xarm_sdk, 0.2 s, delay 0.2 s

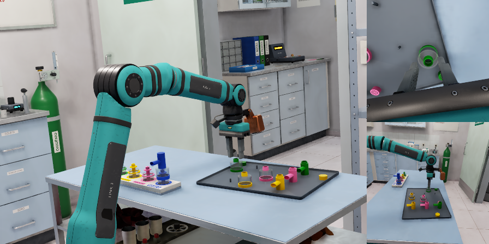R 810 2 65, 0 0 -100, 8 100 0, 40. Camera -708 -1081 530, 74 65 -17, 65 -76 -8
arm.set_servo_cartesian([809.7, 2.0, 65.1, -179.8, -0.1, 175.2])
arm.set_gripper_position(308)

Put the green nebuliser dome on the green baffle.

arm.set_servo_cartesian([809.7, 2.1, 52.9, -179.8, -0.1, 175.2])
